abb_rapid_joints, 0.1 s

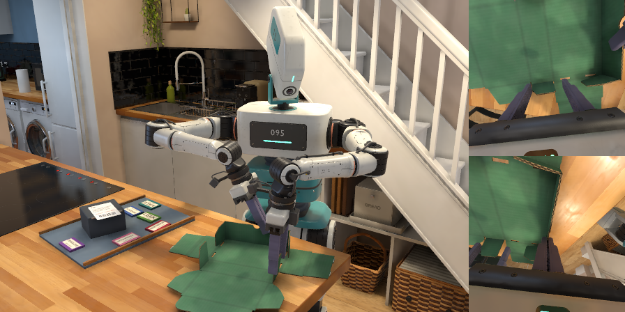R joints 97 27 -95 104 -78 61 -15, 423 35 987, 1 44 -90, -100 0 -1, 2. L joints 91 19 -85 64 91 -92 -46, 577 111 977, 1 -7 -100, -100 0 -1, 75. Torso joints 378. Base. Camera 1602 373 1608, -90 -33 -30, -34 94 -2
T_ROB_R: MoveAbsJ [97.0,27.0,-95.3,104.0,-78.2,61.2,-15.1], vmax, fine, tool0;
T_ROB_R: g_MoveTo 2.3;
T_ROB_L: MoveAbsJ [90.9,19.2,-85.5,63.8,91.3,-91.7,-45.6], vmax, fine, tool0;
T_ROB_L: g_MoveTo 74.6;
Set_torso [378.4];
Set_base [0.0,0.0,0.0];

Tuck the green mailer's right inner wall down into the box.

T_ROB_R: MoveAbsJ [96.1,26.7,-95.9,103.6,-78.8,60.6,-15.6], vmax, fine, tool0;
T_ROB_R: g_MoveTo 0.3;
T_ROB_L: MoveAbsJ [91.3,20.7,-85.0,67.2,91.8,-92.6,-43.6], vmax, fine, tool0;
T_ROB_L: g_MoveTo 74.0;
Set_base [-0.1,0.0,0.0];
